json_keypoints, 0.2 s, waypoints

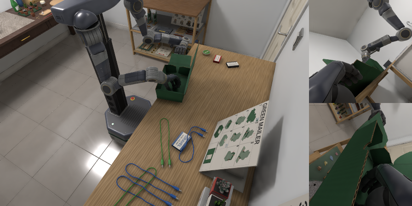R 509 -85 19, 47 3 -88, -9 100 -1, 26, tips 14 26 125, 20 64 124, 4 69 125, -13 70 122, -27 73 109. L 405 217 -4, 28 -83 -49, 6 52 -85, 65, tips 14 -7 125, 21 -87 125, 4 -87 125, -13 -88 121, -27 -87 110. Base. Camera 810 -815 848, -33 54 -77, 88 47 -5
{"right": {"points": [452.0, -88.7, 124.3, 510.7, -107.7, 18.9, 506.6, -62.1, 18.4], "thumb": [14.5, 26.0, 124.5], "index": [19.7, 64.4, 123.8], "middle": [3.8, 69.2, 125.3], "ring": [-12.7, 70.3, 121.8], "little": [-27.3, 72.7, 109.3]}, "left": {"points": [372.3, 316.7, 54.6, 407.8, 239.2, -39.9, 403.0, 195.2, 32.5], "thumb": [14.5, -6.7, 124.7], "index": [20.8, -86.6, 125.4], "middle": [4.2, -86.6, 125.2], "ring": [-12.9, -87.6, 121.5], "little": [-27.2, -87.0, 109.8]}, "base": [0.0, 0.0, 0.000]}

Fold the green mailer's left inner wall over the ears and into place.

{"right": {"points": [453.0, -88.6, 117.0, 511.1, -110.4, 11.3, 506.7, -61.4, 10.3], "thumb": [14.7, 24.8, 124.7], "index": [21.4, 69.5, 125.2], "middle": [3.8, 68.8, 125.3], "little": [-27.5, 73.1, 109.2]}, "left": {"points": [377.9, 303.7, 102.2, 419.7, 240.0, 0.1, 413.9, 186.9, 66.4], "thumb": [14.6, -6.7, 124.7], "index": [20.8, -86.7, 125.8], "middle": [4.2, -87.0, 125.4], "ring": [-12.2, -86.9, 121.5], "little": [-28.1, -90.5, 108.4]}, "base": [0.1, -0.1, 0.000]}
